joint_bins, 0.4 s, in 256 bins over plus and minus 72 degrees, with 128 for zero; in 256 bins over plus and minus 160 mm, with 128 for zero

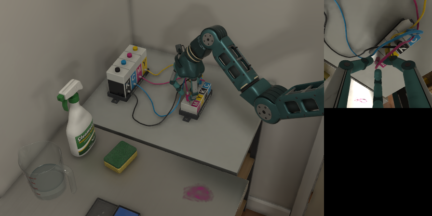R joints -9 40 81 23 -88 148, 615 124 946, 0 0 -100, -69 -72 0, 27, tips 0 -22 153, 19 11 153, -19 11 152. Torso joints 675. Base. Camera -271 784 1960, 60 -38 -70, -55 -84 -2

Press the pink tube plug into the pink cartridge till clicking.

128 128 127 128 128 128 35 128 132 128 125 126 128 130 127 128 128 128 128 128
